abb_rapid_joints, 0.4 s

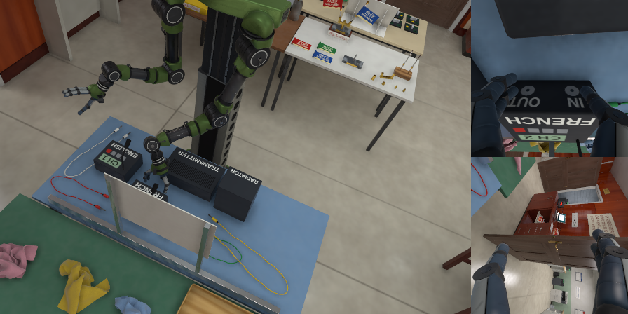R joints 25 -10 125 0 -80 0, 530 -430 345, 88 -41 -26, 24 -11 97, 126, tips 0 -75 146, 12 74 147, -12 74 147. L joints -33 13 67 -41 -92 -50, 522 46 66, 26 -1 -97, 2 100 0, 100, tips 0 59 146, 12 -58 147, -12 -58 147. Torso joints 795. Base. Camera 1288 691 1631, -59 -21 -78, -51 85 16
T_ROB_R: MoveAbsJ [25.2,-10.3,125.3,0.2,-79.9,-0.3], vmax, fine, tool0;
T_ROB_R: g_MoveTo 126.1;
T_ROB_R: Set_thumb [0.0,-74.9,145.6];
T_ROB_R: Set_index [11.5,73.7,146.7];
T_ROB_R: Set_middle [-11.5,73.7,146.7];
T_ROB_L: MoveAbsJ [-32.5,13.2,66.6,-40.6,-91.8,-50.1], vmax, fine, tool0;
T_ROB_L: g_MoveTo 99.7;
T_ROB_L: Set_thumb [0.0,58.9,145.7];
T_ROB_L: Set_index [11.5,-57.9,146.9];
T_ROB_L: Set_middle [-11.5,-57.9,146.9];
Set_torso [794.9];
Set_base [0.0,0.0,0.0];

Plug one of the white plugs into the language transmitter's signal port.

T_ROB_R: Set_thumb [0.0,-74.8,145.6];
T_ROB_R: Set_index [11.5,73.6,146.8];
T_ROB_R: Set_middle [-11.5,73.6,146.8];
T_ROB_L: MoveAbsJ [-31.8,16.4,57.6,-40.8,-86.8,-46.9], vmax, fine, tool0;
T_ROB_L: g_MoveTo 99.9;
T_ROB_L: Set_thumb [0.0,58.7,146.0];
T_ROB_L: Set_index [11.5,-58.2,146.9];
T_ROB_L: Set_middle [-11.5,-58.2,146.9];
